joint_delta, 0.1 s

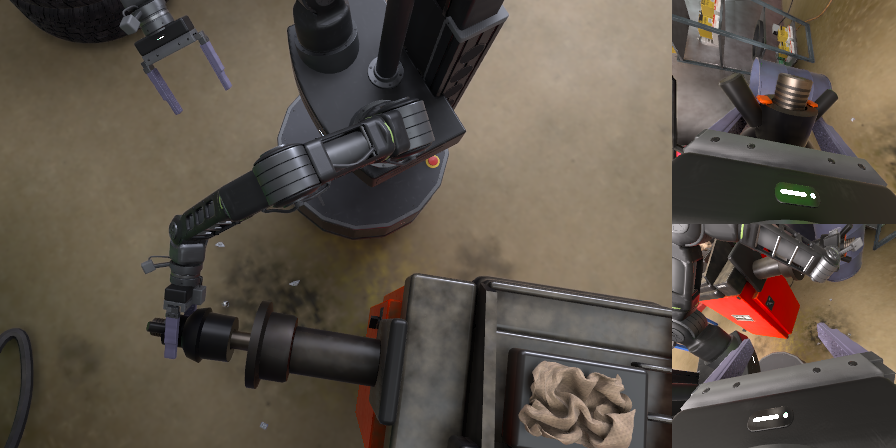R joints -4 1 -6 118 36 70 90, 398 -62 890, -6 80 -60, 95 -15 -29, 110. L joints -7 54 -8 91 70 -62 47, 698 350 696, 55 74 -39, -24 -31 -92, 97. Torso joints 340. Camera 376 475 1831, -10 -17 -98, -88 47 1

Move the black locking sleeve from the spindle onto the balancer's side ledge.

R500500500500500501500500 L485579515368532482443490
